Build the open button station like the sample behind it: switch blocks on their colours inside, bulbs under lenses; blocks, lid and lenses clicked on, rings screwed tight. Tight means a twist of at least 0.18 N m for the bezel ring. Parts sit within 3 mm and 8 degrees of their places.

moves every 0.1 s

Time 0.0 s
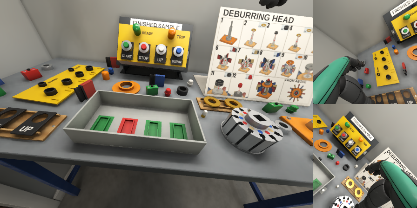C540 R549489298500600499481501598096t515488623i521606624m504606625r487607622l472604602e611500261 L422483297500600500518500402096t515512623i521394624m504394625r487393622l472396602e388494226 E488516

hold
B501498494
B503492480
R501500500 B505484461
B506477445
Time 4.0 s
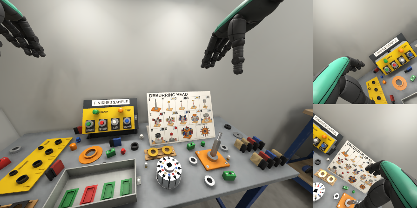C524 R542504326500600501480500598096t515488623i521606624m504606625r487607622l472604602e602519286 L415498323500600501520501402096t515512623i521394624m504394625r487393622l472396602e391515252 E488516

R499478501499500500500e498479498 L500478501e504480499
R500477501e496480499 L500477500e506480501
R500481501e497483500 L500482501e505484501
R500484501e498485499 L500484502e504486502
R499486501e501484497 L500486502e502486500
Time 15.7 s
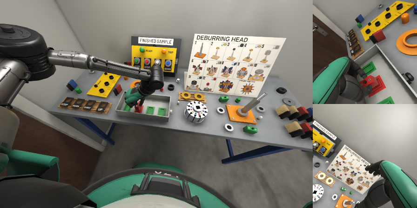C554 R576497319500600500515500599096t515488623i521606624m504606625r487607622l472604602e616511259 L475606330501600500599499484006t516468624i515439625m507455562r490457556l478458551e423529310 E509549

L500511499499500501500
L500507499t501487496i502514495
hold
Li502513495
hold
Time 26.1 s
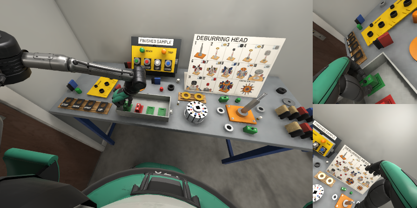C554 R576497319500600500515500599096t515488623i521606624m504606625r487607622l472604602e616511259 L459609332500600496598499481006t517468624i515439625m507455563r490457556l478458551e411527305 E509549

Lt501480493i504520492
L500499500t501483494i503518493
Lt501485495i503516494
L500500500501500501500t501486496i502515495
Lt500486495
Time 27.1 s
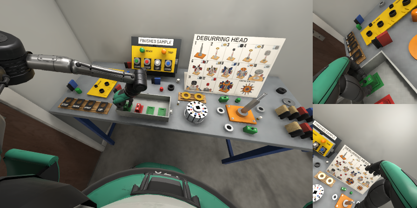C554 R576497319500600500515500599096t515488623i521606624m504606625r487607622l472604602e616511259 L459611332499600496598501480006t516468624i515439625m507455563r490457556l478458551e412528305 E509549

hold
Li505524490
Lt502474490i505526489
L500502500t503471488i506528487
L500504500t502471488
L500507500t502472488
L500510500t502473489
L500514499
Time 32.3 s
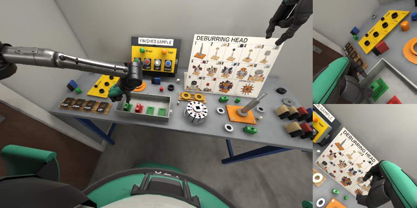C554 R592538340507600494506506600019t515523624i515571625m506544574r491541566l479539560e622523251 L457599334498600497590501457017t515474624i515429625m506455571r490459562l478461557e407523302 E509549

R504562507499496497500t500502500i500498500 L484468518500547499500r500500502l500500502e458481466
R504563506498496497500t500503499i500495499 L481477521500549499500i500503500m500501503r500500502e454491458
R503563506498496497500t501518495i502482495m500500498r499500498l500501498 L479483523501549499500r500500502l500500502e453502451
R502563506498496497500t500502500i500498500m500499500r499500500l500501500 L480487523500550499500r500500502e455514448
R501563504499496497500t501512497i502489497m500500498r500500498l500500499 L479490523500550499500l501500501e463520448
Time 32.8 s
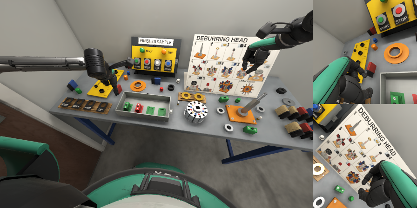C554 R594569343513599491499509600005t515532623i516560624m506543573r490541565l479540559e624532248 L448589345498600499528499404015t515475624i515431625m506457574r490459565l478460559e385520281 E509549

R501562503499497497500t500492503i499510503m500500501r500500501l500499501 L479493523500548499500r500501501
R501558502499498497500t500494502 L480495521500546499500r500501501
R501552502499498498500l500500501 L481496521500543499500
R501544501500498499500e499508499 L481498521500541499500
R500537500500498499500 L482498521500539499500
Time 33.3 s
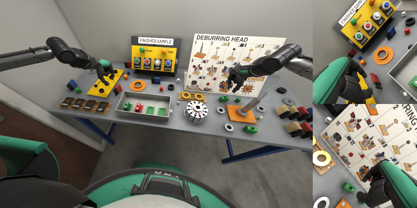C554 R594596344517598490495511599015t515526625i516568626m506544574r490541566l478539560e623539248 L438587356498600500454499411015t515475624i515431625m506457574r490460566l479461559e377526267 E509549

R499529500 L481497521500538499500
R499523500 L481498521499538499500
R500516501e499503501 L480499523499538499500e514502527
R500509500e499502501 L480499524500537499500e518505535
L480500524500535499500
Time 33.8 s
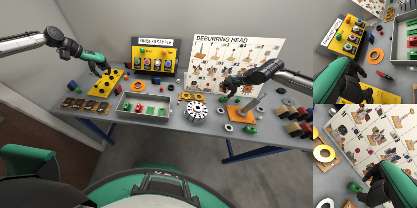C554 R594605344518598490495511599015t515526625i516568626m506544574r490541566l478539560e622541248 L429586367500600500410500456015t515475624i515431625m506457574r490460566l479461559e383526278 E509549

L482499522500528499500
L486499517500520500500
L491500510500510500500
hold
hold
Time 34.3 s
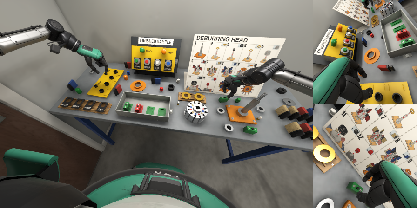C554 R594605343518598490495511599015t515526625i516568626m506544574r490541566l478539560e622541248 L424586373501600500402501478015t515475624i515431625m506457574r490460566l479461559e391528290 E509549

hold
hold
R503511500500500499500
R505521499
R504525499
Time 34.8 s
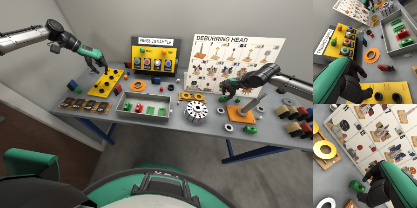C554 R595610343519598490495511599015t515526625i516568626m506544574r490541566l478539560e622543248 L424586373500600500402500478015t515475624i515431625m506457574r490460566l479461559e391528290 E509549

R502519500
R500512500
hold
hold
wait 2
Rt500505500i500496500
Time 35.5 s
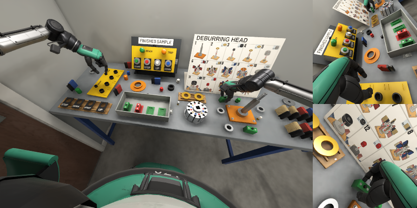C554 R595614343519598490495511599015t515526625i516568626m506544574r490541566l478539560e622544249 L424586373500600500402500478015t515475624i515431625m506457574r490460566l479461559e391528290 E509549

Rt500507500i500494500
Ri500494500
Rt501514496i502487496m500500499r500500499l501500499
R500498500500499500500t500502499i500497499m500500501r500499500l501500500
R499487500500498500500
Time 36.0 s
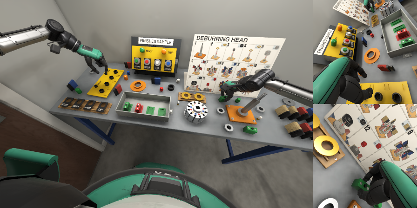C554 R595614343519598490494511599007t515531624i516563626m506544574r490540566l479539560e622544249 L424586373500600500402500478015t515475624i515431625m506457574r490460566l479461559e391528290 E509549

R495475500500497500500t499501500m500500501
R479465502501493500500t500507498i500494498m500500499r500500499l500500499
R461463504500487500500t501515495i502486495m500500497r500500497l500500498
R446469504500482500500t503522492i504479492l500500497
R439478504500480500500m500500497r500500497e490497524
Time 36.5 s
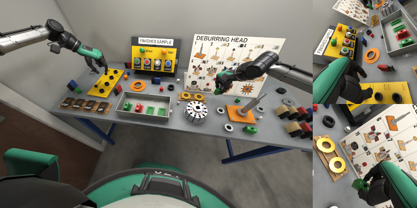C554 R579598345520598494475511596005t515533624i516562625m506544572r490540564l479539557e621542252 L424586373500600500402500478015t515475624i515431625m506457574r490460566l479461559e391528290 E509549

R434488501500477500500t503524491i504476490m500500497r500500497l501501497
R433491499500475500500t503525490i503475489m500500497r500500497
R433495496500474500500m500500497r500500497l501501498
R433497494500473500500t503524491i503476490m500500497r500500497l500500498
R434499491500473500500e480503526
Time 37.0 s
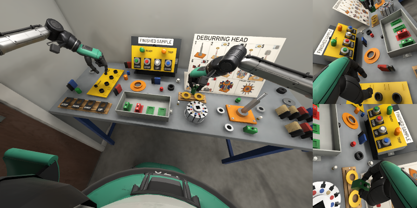C554 R546595344521598503436511576004t514534624i521562625m506544568r490540559l479540554e613543265 L424586373500600500402500478015t515475624i515431625m506457574r490460566l479461559e391528290 E509549

R434500488500473501500t504521492i499477490m500500497r500501497l500500498e478502526
R435499485500473501500t506519493i497479491m500500497l500501498
R435500482500473501500t507517494i499481493m500500497
R436500480500475500500t505517494i503483494m500501498r500501499
R437502478500477500500m500501498r500501499l500501499
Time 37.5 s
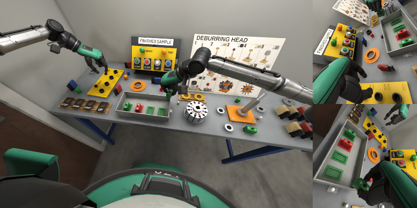C554 R513595337518598512409511541005t517533624i515562625m507544564r490541557l478541552e600545278 L424586373500600500402500478015t515475624i515431625m506457574r490460566l479461559e391528290 E509549

R439503476500479500500t501516495i503484495
R442507475500482501500i503483494r499502499e467505520
R454516479500487501500t500518494i503482493
R469524485500492501500t500517494
R485527492500496500500i502483494
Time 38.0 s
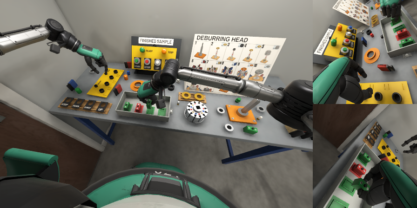C554 R490603327514598516402511517005t517533624i515562625m507545563r490543556l478542551e586549286 L424586373500600500402500478015t515475624i515431625m506457574r490460566l479461559e392528290 E509549

R495523497i503483494
R501514500t501519493i503481493
R501505500500500501500
hold
hold
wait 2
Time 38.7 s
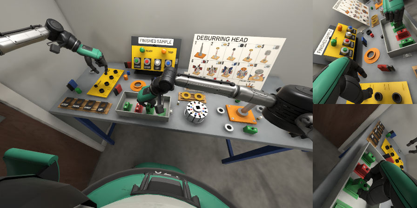C554 R490608327513598516402511517005t517533624i515562625m507545563r490543556l478542551e585552286 L424586373500600500402500478015t515475624i515431625m506457574r490460566l479461559e391528290 E509549

R503505500500496503500
R506511499501493505500
R506510500501494504500t500518494
hold
hold
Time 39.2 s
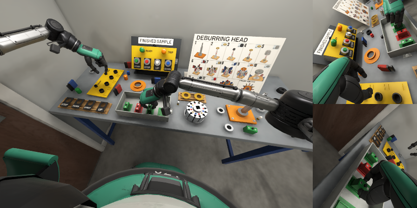C554 R491611327508598517401506510005t516533624i515562625m507545563r490543556l478542551e587554284 L424586373500600500402500478015t515475624i515431625m506457574r490460566l479461559e391528290 E509549

hold
R500501499499501500500
R500503499
R500505499t500517495i503482494
R499505500
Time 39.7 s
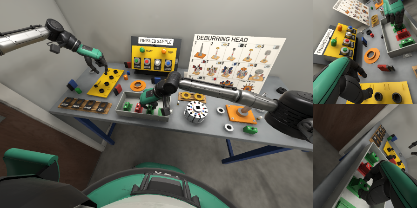C554 R491612327508598516401506511006t516533624i515562625m507545563r490543556l478542551e587555284 L424586373500600500402500478015t515475624i515431625m506457574r490460566l479461559e391528290 E509549

R500504500
Rt501515495i503484494
Rt500512496i502486495
Rt500510497i502488496
Ri502489497
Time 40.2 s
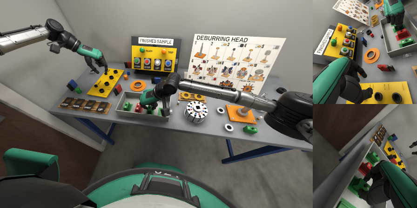C554 R491613327508598517401506511006t515532624i515562625m507545563r490543556l478542551e587555284 L424586373500600500402500478015t515475624i515431625m506457574r490460566l479461559e391528290 E509549

R500501500t501518494i503481493m500500501r500500501
R500503500t502528488i505471487l501500501
R500506500t503529487i506470486
R501509500r500500499l501500500
R501512500t502529487i505470485m500500499l500500499
R501515501t503531486i506468484
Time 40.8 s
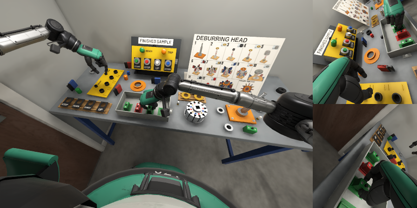C554 R491614327507598517401505511005t515533624i516561625m507545563r490543556l478542551e587556284 L424586373500600500402500478015t515475624i515431625m506457574r490460566l479461559e391528290 E509549

R501517501t504534484i506467483
R502518501t505537482i507466482r500501500
R502518501t505540480i507463480
R502518501498500499500t505540479i507463479
hold
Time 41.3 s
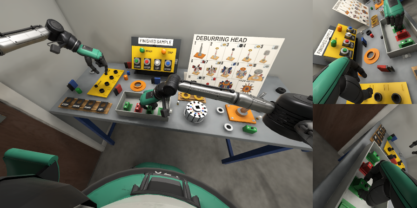C553 R491614328506598517401505511005t515533624i516560624m507545562r490543556l478542551e586557284 L424585373500600500402500478015t515475624i515431625m506457574r490460566l479461559e391528291 E509549

Rt505539480i507464480
Rt505538481i507465481
R502517501t505537482i507466482
R501512500
R501506500t504536483i506467483
R501501499t504535484i506468484
R501497499t504534484
R501497499t504533485i506469485 L500499500
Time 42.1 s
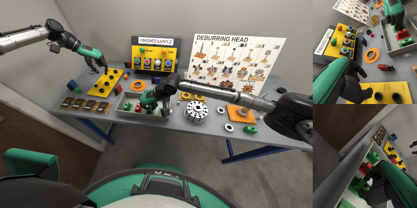C554 R491613326507598516401506511005t516533624i516561625m507545562r490543556l478542551e587556283 L424586373500600500402500478015t515475624i515431625m506457574r490460566l479461559e391528289 E509549

Rt503531487i505470486
Rt503529488i505472487
Rt502527489i505473488
Rt502525490i504474489
R500499499t501513496i502487496
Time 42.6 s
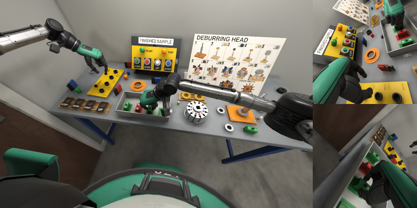C554 R491613327507598516401506511005t516533624i518562625m507545562r490543556l478542551e587556283 L424586373500600500402500478015t515475624i515431625m506457574r490460566l479461559e391527289 E509549

R500500499t500501500i499500500
R500494498t499499500i499501500e501494502
R501481498t499499500i499501500
R508467498500497500500t500498499i500501499
R520458496498493499500i500501499
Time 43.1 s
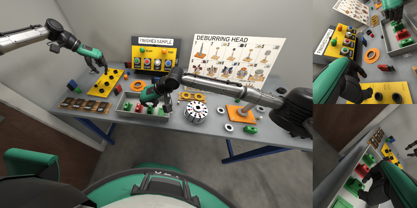C554 R493605326507598516401506509009t516530624i516564625m507545562r490543556l478542551e589553284 L424586373500600500402500478015t515475624i515431625m506457574r490460566l479461559e391528289 E509549

R536461492497489498500t500494500i500504500m500499504r500498503l500499503
R550470488496485498500m500499506r500499503
R559480486495482498500r500498507l501498506
R563487485494481497500i499501500m500500506r500500504l500499504e533489475
R563493485494479496500m500500506r500499503l500500503e529490475
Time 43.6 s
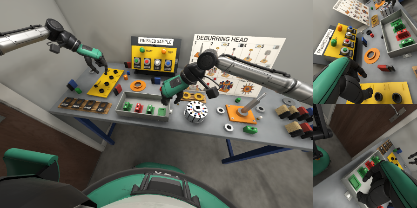C554 R519592320507599511402509481015t515525624i515568625m507543570r490541562l478540557e604546275 L424586373500600500402500478015t515475624i515431625m506457574r490460566l479461559e391528290 E509549

R563496485495478495500r500500502l500500502e524491477
R563498485495477495500r500500502e520493478
R564500486495476494500m500500502r500500502e517493480
R564501485495476493500r500500502l501500501e515493481
R564501485495476493500e513493483
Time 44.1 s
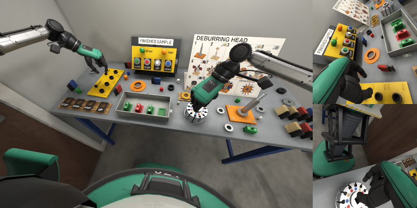C554 R550592312512599508418514444015t515525624i515568625m507543574r490541565l478540558e614542263 L424586373500600500402500478015t515475624i515431625m506457574r490460566l479461559e391528290 E509549

R564501485496476493500r500499501e513494481
R564501485497476493500r500499501l500499501e512492481
R563502484497477493500
R563504484498479492500
R563507484498481493500
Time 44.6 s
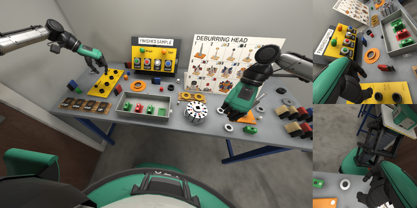C554 R581593304519598510447519417015t515525624i515568625m507543574r490540566l478539560e621538253 L424586373500600500402500478015t515475624i515431625m506457574r490460566l479461559e391528290 E509549

R563509484499482493500
R557514486499485495500
R547520488499488496500
R532523492499492497500
R516523496500495497500
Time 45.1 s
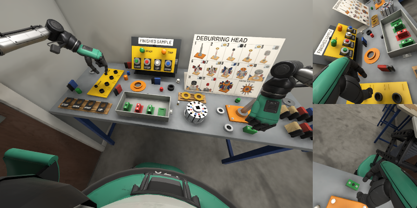C554 R604601299523597513467520408015t515525624i515568625m507543574r490540566l478539560e625538241 L424586373500600500402500478015t515475624i515431625m506457574r490460566l479461559e391528290 E509549

R505517499
R501509500
hold
hold
hold
R500510497t500497500i500503500
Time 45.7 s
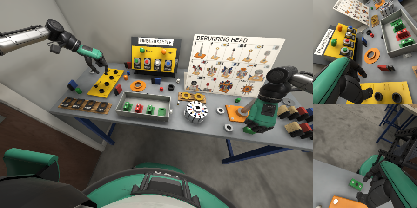C554 R605605299524596514468521408015t515525624i515568625m507543574r490540566l478539560e625539241 L424586373500600500402500478015t515475624i515431625m506457574r490460566l479461559e391528290 E509549

R501520496500499501500
R501524496
R501519499500500500500e499501503
R500511500
R500504500
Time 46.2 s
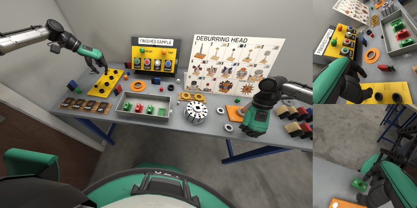C554 R605614297524596513468521407020t515522624i515571625m507543575r490540566l478539560e625540242 L424586373500600500402500478015t515475624i515431625m506457574r490460566l479461559e391528290 E509549

hold
hold
hold
Rt500506500i500495500
Rt500510500i501490500
Rt501513497i502488497m500500499r500500499l501500499
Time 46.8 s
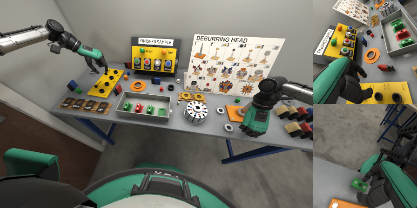C554 R605614297524596513468521407013t515526624i515567625m507543575r490540566l478539560e625540242 L424586373500600500402500478015t515475624i515431625m506457574r490460566l479461559e391528290 E509549

Rt499500500i500499500m499500500r500501500l501500500
Rt500503499i500496499
Rt502524492i503476491m500500498r500500498l500501499
Rt506542479i508459477m500500497r500500497l500500497
Rt507548471i510455469m500500497
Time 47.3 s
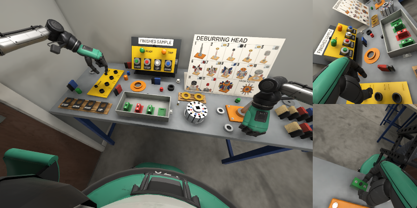C554 R605614297524596513468521407005t515532623i515561624m506543573r490540564l479539558e625540242 L424586373500600500402500478015t515475624i515431625m506457574r490460566l479461559e391528290 E509549

R500493500t507546472m500500497r500500497l501500497
R500482500500501500500t506544473i510456470m500500497r500500497
R496468503500505500500t506538478i510455473m500500497l501501498
R490455507500509500500t505532482i509455474m500500497r500500497l500500498
R478453514500513500500t504530484m500500497l500500498
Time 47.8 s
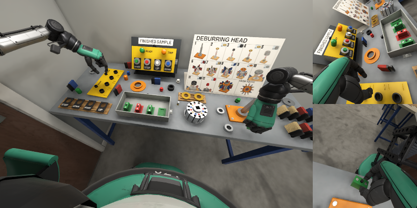C554 R604603299524596512463521410001t515539621i515566625m506543568r490540560l479540554e625538242 L424586373500600500402500478015t515475624i515431625m506457574r490460566l479461559e391528290 E509549

R464462522500517500500t504529485i509456477m500500497r500501497l500500498
R452477528499520500500t504528486m500500497l500501498
R446490531499522501500t504527486i509456476m500500497r500501498e483505540
R443498530500523501500t504527487i509458478m500501498r499501498e481506538
R442500528500524500500t503526488i507461481l500501499e480505535
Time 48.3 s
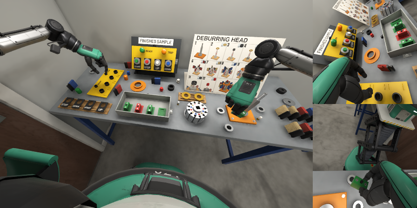C554 R581592311527596503435520427002t515537622i515565625m506544564r490541557l479540552e618539258 L424586373500600500402500478015t515475624i515431625m506457574r490460566l479461559e391528289 E509549

R440499525500525500500i508460480m500501499r499501499e479505532
R439500522500526500500t503526488i507464482r500501499l500501499e478505529
R438500520501526501500t503525489i506467484e479505525
R438500518501526501500t503523490i505471487
R438500515501525501500t503521492i505474489r500501500
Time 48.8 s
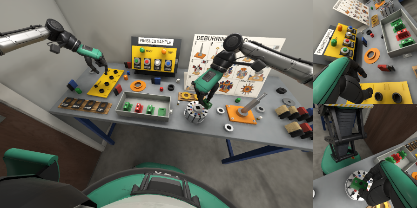C554 R551591322526596490410521462004t515534623i516562625m506545563r490542556l478542551e607541273 L424586373500600500402500478015t515475624i515431625m506457574r490460566l479461559e391528290 E509549

R437500512501524501500t502520493i504475490
R437500509501523500500t502519493
R436500507501522500500e475501519
R438506504501520501500t506525490i497475488e474501518
R441514502501518501500t511535483i496467480
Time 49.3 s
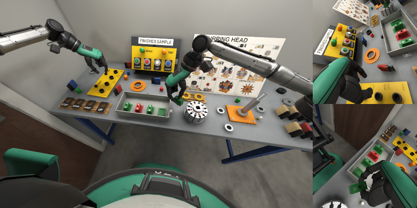C554 R520592327521596482402521499002t509534623i525558625m506545563r490543556l478542551e594543283 L424586373500600500402500478015t515475624i515431625m506457574r490460566l479461559e391528290 E509549

R454526500500514501500t514538479i499463476
R472535500501510501500t515535482i504465479
R489538500501506500500t514529487i503472485
R498531500t514522492i503479491
R501520500t508518494i502485494
